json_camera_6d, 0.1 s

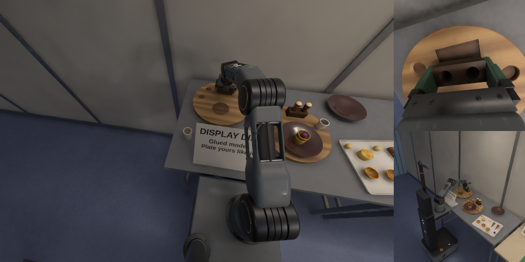R 167 -249 859, 9 17 98, 97 19 -12, 90. Base. Head 9 57. Camera 643, 0 -54 -84
{"arm": {"position": [0.167, -0.249, 0.859], "rotation": [0.209, -0.966, 0.152, 0.974, 0.192, -0.119], "gripper": 0.090}, "base": [0.000, 0.000, 0.000], "head": [0.164, 1.003]}

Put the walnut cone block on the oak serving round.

{"arm": {"position": [0.169, -0.266, 0.849], "rotation": [0.193, -0.969, 0.154, 0.978, 0.178, -0.110], "gripper": 0.082}, "base": [0.000, 0.000, 0.000], "head": [0.164, 1.003]}
